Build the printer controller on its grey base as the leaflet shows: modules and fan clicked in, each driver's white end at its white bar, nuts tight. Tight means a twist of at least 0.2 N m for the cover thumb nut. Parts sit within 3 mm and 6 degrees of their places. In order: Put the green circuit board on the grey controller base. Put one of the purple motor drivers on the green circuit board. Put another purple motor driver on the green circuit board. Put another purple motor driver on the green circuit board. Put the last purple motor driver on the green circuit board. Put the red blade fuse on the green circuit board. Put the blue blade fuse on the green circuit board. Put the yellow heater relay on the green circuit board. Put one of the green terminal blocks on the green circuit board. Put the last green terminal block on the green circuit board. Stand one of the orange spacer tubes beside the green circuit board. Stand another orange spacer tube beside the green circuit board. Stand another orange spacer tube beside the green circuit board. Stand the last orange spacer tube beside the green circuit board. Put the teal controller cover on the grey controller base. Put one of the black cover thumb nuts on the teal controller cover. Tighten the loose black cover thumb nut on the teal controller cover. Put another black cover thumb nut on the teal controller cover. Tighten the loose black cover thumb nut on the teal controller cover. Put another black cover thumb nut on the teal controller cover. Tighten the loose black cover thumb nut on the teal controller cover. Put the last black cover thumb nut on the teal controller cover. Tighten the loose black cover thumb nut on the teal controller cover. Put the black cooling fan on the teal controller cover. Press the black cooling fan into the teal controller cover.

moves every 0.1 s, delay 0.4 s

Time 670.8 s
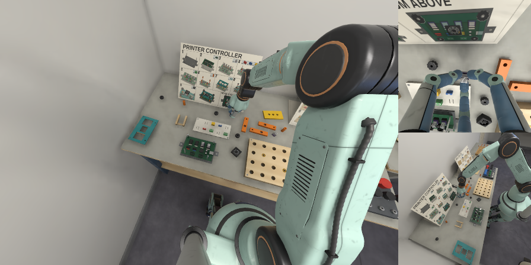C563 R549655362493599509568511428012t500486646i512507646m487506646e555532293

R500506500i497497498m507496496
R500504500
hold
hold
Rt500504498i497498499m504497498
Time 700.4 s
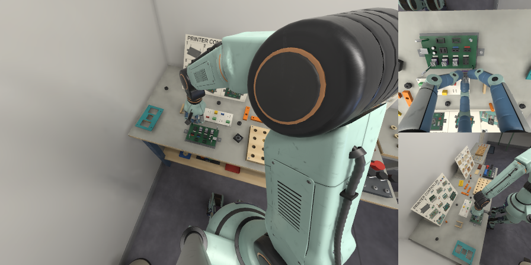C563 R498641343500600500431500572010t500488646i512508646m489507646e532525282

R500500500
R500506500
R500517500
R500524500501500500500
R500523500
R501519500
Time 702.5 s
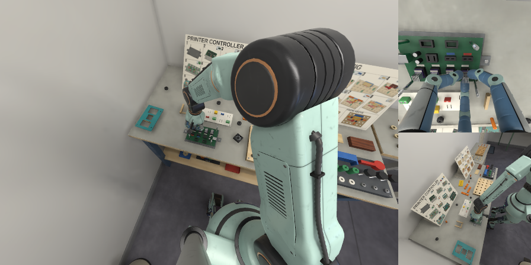C563 R498657342498600502429497570010t500488646i512508646m489507646e529532288

R501502500
R498502502
R500502502
R502501501
R501500499
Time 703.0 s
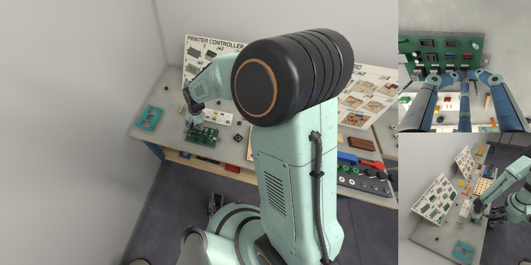C563 R498657342498600502429497570010t500488646i512508646m489507646e529532288

R500500498
R499501499
R500502500
hold
hold
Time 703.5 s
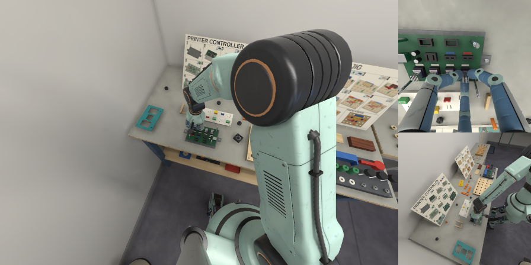C563 R498657343498600502429497570011t500488646i513507646m489507646e529532289

hold
R500502500t501514492i480486485m516492490
R500505500t501516491i479485484m517491489
R500506500t501516491
R500508500t501515492m515492491
R500510499t501515492
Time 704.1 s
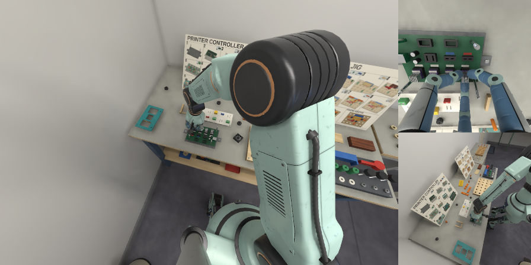C563 R498658343498600502429497570011t500488646i513507646m489507646e528532289

R500510499t500516491i479488487m517489488
R500511499
R500510499
R500507499
R500503499
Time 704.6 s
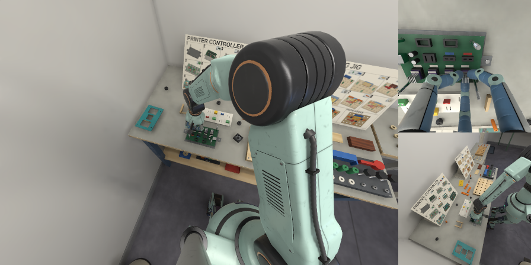C563 R498659343498600503429496570009t500489646i512507646m491506644e528533290

R500501499
R500499499
hold
R500499500
hold
hold
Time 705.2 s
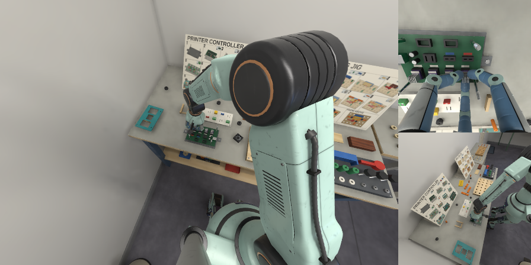C563 R498659343498600502429497570009t500489646i512508646m491507645e528533289

R500500500t500508496i489493494m509494495
R500501500t500501500i499500500m501500500
Rt500498500i502501500m498501500
Rt500496500i503502500m497502500
Rt500493500i504502500m495502500
Rt500492500i505502500m493503501
Rt500491501i502501500m495502501
Rt500492501
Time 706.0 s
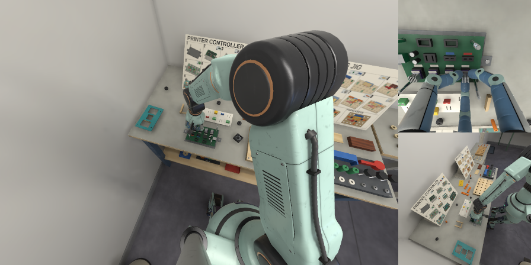C563 R498658343498600502429497570012t500487646i514509647m489508646e528533289

Rt500494501
Rt500494502
hold
Rt500494503
R501494499t500500502i497498500m503498501
R501481499t500502501
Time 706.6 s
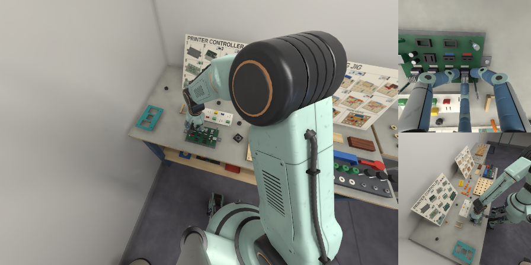C563 R498659343498600502429497570025t500480645i518511646m483511646e528533289

R505473504500491500500t500505500i497498500m503498500
R510474513500474500500t500506498i494496498m505496497
R514482519499461499500t500510496i487492494m513492493
R515490521499456499500t500501500i500500501m499500500
R515497520500454499500t500498502i504502502
R515500519501453499500
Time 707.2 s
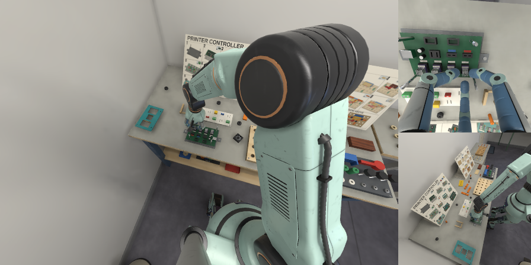C563 R499652343498600502425497566020t500481647i515509647m485509647e530529287

R515501520501453499500t500498501m497502502
R516503521501453499500
R513509518501459499500
R508515511501469499500
R504515505501479499500
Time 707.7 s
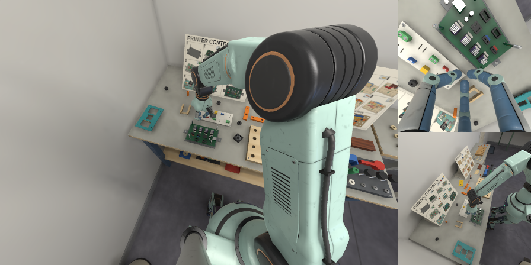C563 R507646353498600500400498491015t500484647i513507646m487508646e534531290

R501507501500491500500
R500502500
hold
hold
R503509503
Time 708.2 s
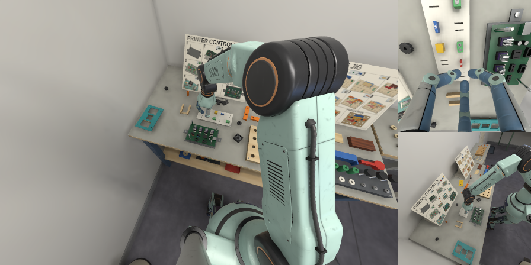C563 R513651361500600500427500431017t500484647i514508647m486508647e535537295

R506517505501500500500
R504519504
R501517501
R500513500
R500509500
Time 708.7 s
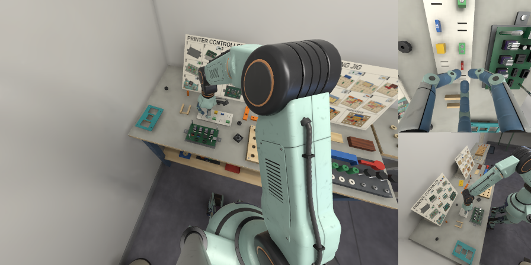C563 R514655362500600499429500430017t500484647i514508647m486508647e535538297

R500505500
hold
Rt500505500i495498500m505497500
hold
Rt500505500i495498500
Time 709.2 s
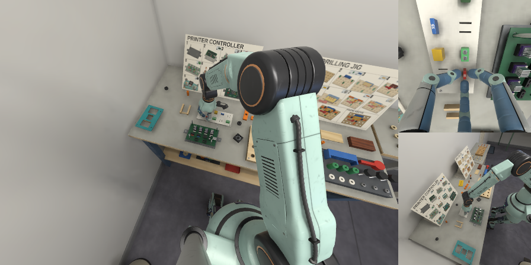C563 R514662363500600500429500430017t500484647i514508647m486508647e535543300

Rt500505500i495497500m505497500
Rt500501500i500499500m505497500
Rm503498500
Rt500505497i494496496m505497496
Rt500510495i488493493m509495494
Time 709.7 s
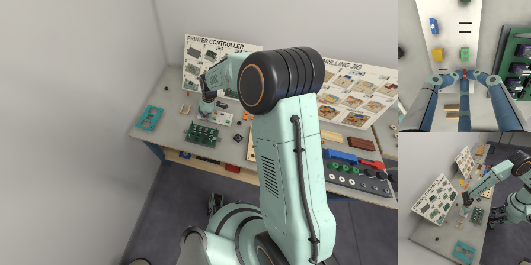C563 R514662363500600500429500430007t500489647i510506647m490506647e535543300

Rt500512493i484491490m512493491
Rt500508496i489494494m508496495
hold
Ri490494495
Rm507495496
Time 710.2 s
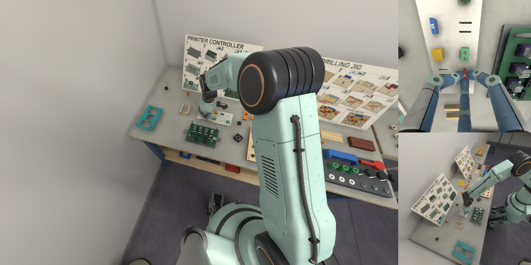C563 R514662363500600500429500430003t500490646i509505646m493504646e535543300

R500499500
R500494500
R500487500
R499477499i491493494
R496471494
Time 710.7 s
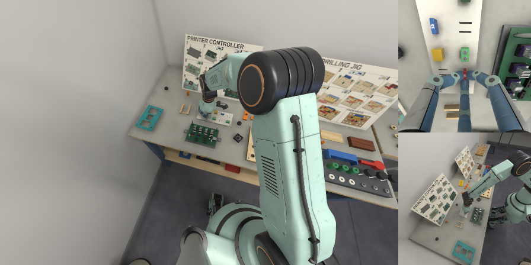C563 R514662363500600500429500430003t500491646i508506646m493504646e535543300

R486471481
R475477468
R467486459
R466496456t500508496i490491493m509495495
R467505458t500507497i491492494m508496496
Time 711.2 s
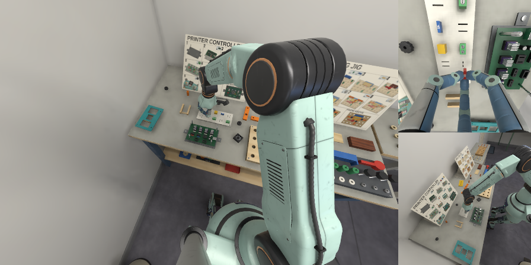C563 R513651361500600501429500430003t500491646i508506646m493504646e536537296

R473513464499501500500t500508496m508496495
R483520478m507497496
R494522492499500500500i490492494m508496496
R499515499i491492494m507496496
hold
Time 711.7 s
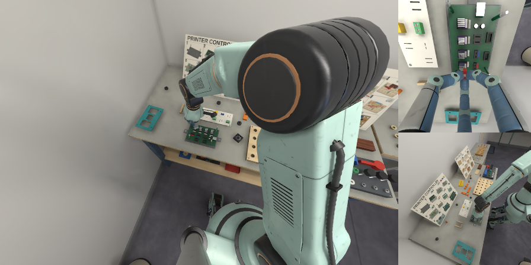C563 R496648339500600501429501430003t500490646i509505646m493504646e530527284

hold
hold
R499502501499500501500t501510495i488491492m510495494
R499504501498500501500i487490491m510494493
R499504500t501511494
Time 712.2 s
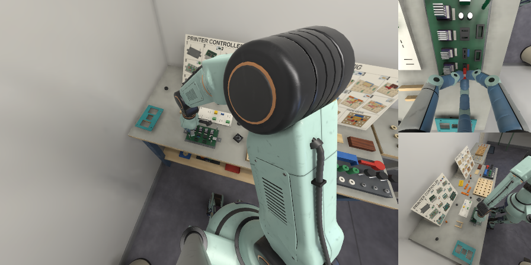C563 R493655335500600500428500430003t500490646i509505647m493504646e526530285

R499503500
R500503500
hold
R501502500
R502502499t501512494i485489490m512494493
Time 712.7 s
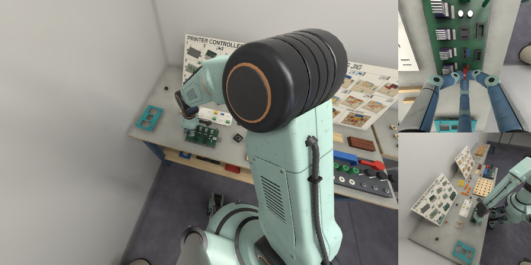C563 R492656335499600498428498430002t500490646i509505646m494503646e525531286

R502502499t501513493i484488488m513493491
R502502499t501515492i482487487m515491490
R501503499t501515492
Rt501514492
R500504500t501514492
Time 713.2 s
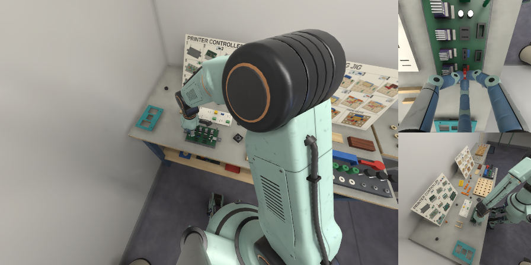C563 R493657335499600498428498430002t500491646i508505646m494504645e525531287

R500505500
R500506499
R501507499
hold
Rt501514492i483486487
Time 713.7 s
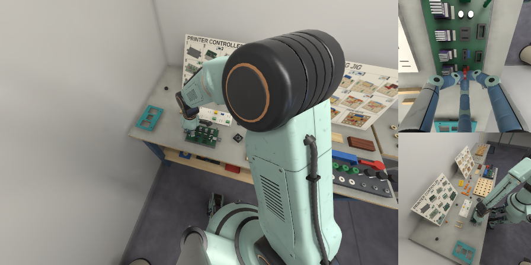C563 R493658335499600498428498430001t500491646i508505646m494504645e525531287

hold
hold
R500507499t501515491i481484485m516490489
R500509500t501516491
R501510500t501515491
R501511500i480488486m519489486
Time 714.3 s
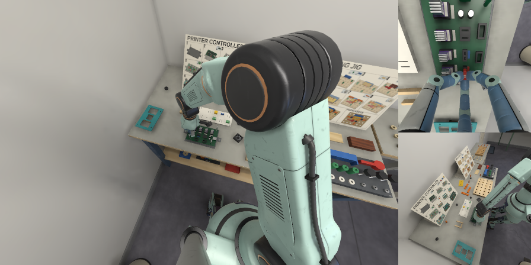C563 R493658336499600498428498430001t500492646i508505646m494504645e525532287

hold
R500510500
R500506500
R500503500
R500503499
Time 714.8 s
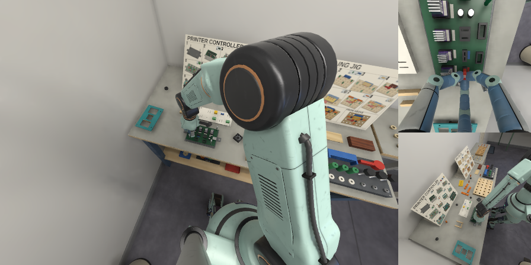C563 R493659336499600498428498430000t500491645i507505645m494504645e525532288

R500503499
hold
hold
R500502499t500508496i489493494m510494494
R500501499t500501500i499500500m501500500
Rt500498500i502501500m498501500
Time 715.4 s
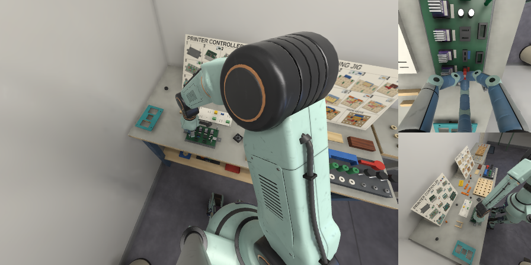C563 R493659335499600498428498430000t500491645i507505645m494504645e525532288

Rt500496500i503502500m497502500
Rt500496499i503501499m496502499
Ri503501500
Ri502500500m497502500
Rt500498501i502500501m497502501
Rt500498501i502500501m497502501
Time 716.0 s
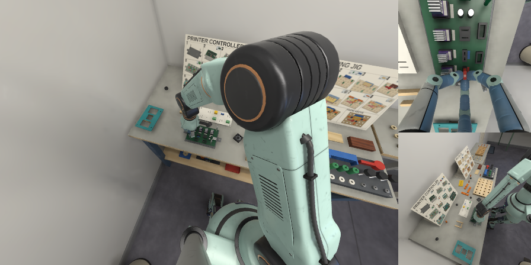C563 R493659335499600498428498430006t500489646i509507646m492505645e525532287

Rt500498501i502501501m497501501
Rm498501501
hold
R500497500
R500492500
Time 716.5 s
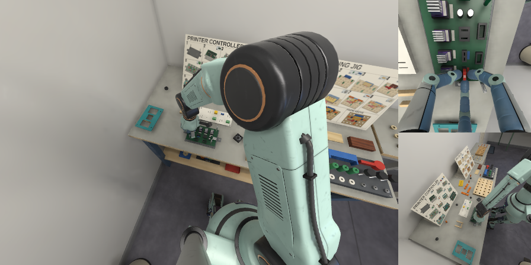C563 R493659335499600498428498430014t500485646i513508646m488507645e525532288

R500489500t500499500
R500489500
R500491500500496500500t500504500i496498500m504498500
R501496500500489500500
R503500500500484500500t500504500i496497500m504497500
R503502501500483500500t500504500i496497500m504497500
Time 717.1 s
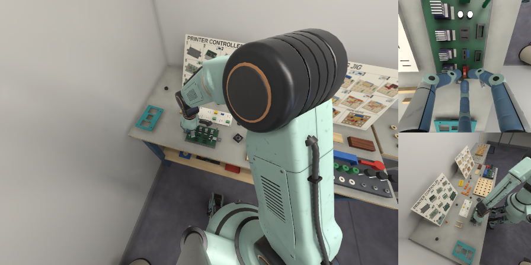C563 R493656335499600498428498430017t500484646i514508646m486508646e526531286

R502501501500483500500t500504500i496497500m504497500
R502501500500483500500t500504500i496498500m504498500
R502500500501483500500t500504500i496498500m505498500
R502500500502483500500t500505500i496498500m504498500
R502502500502487500500t500502499i496498498m504498498
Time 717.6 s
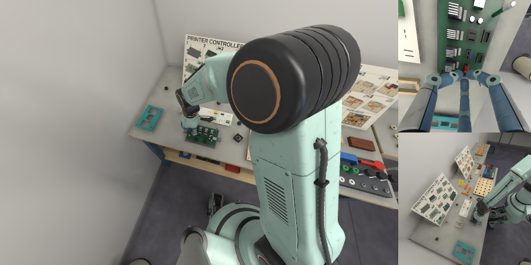C563 R494654335500600498444498417007t500488646i510506647m490506647e526530285

R501505500501494500500t500505497i493496496m506496496
R500507500t500505497m507496496
R500508500t500505498
R500509500
hold
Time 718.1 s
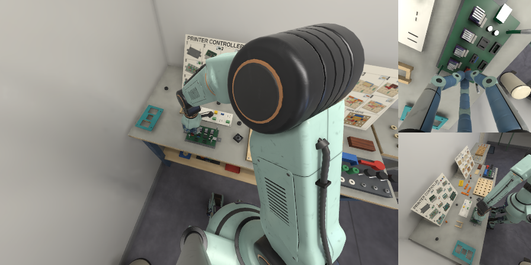C563 R495655336500600500471500404000t500492647i507504648m493504648e527529285

R501507500
R501504500m506497498
R501501500
R501497500i495497497m505497497
R500496500
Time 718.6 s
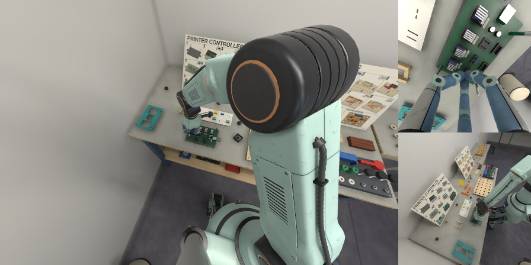C563 R494655336500600500473500404000t500492647i506503646m494503647e526530286

R500497500t500504498
hold
hold
R504488503500508500500
R509479506500518500500t500501498i498498498m502499498
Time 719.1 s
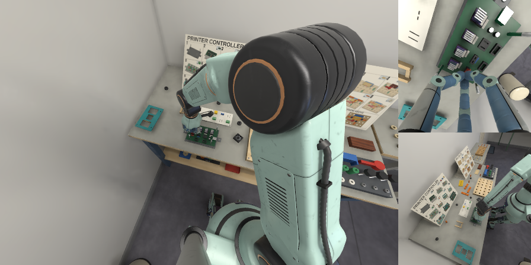C563 R495654336500600500473500404000t500492647i507504647m494504647e527529285

R517483512500531500500t500495499i504502499m496502499
R523492516499542500500t500491500i508504500m492504500
R524497518499548500500i508505500m492504500
R522500517500549500500
R521501515500549500500
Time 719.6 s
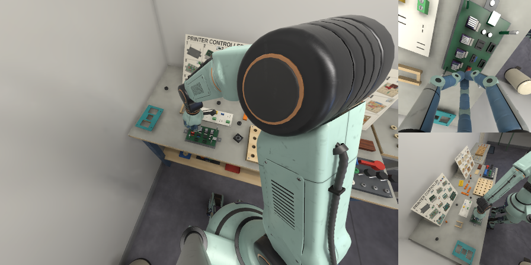C563 R498648337500600500455500411000t500492646i507504647m493504647e529527283

R519500514500548500500i500501500m500501500
R519500513500548500500
R519500513500549500500
R518500513500549500500
R518500513499549500500
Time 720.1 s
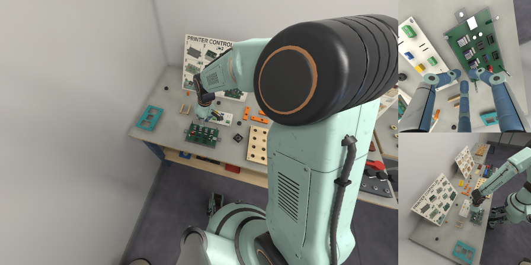C563 R510647346500600500402500479018t500483647i515508646m485508646e535527286

R518501513499549500500
R518500513500548499500
R519500513500549499500
R519500513500548500500
R520501514500548500500
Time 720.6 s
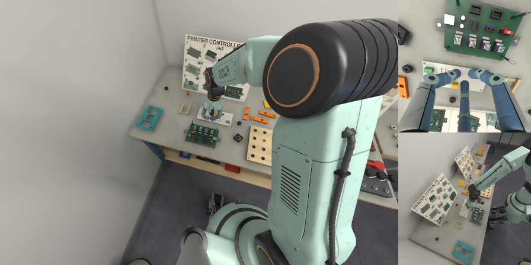C563 R520647353499600500424500565017t500483647i514509646m486508646e540529289

R521500515500549500500
R523501516500550500500
R524503516500548500500
R518510513500540500500
R512515509500531499500
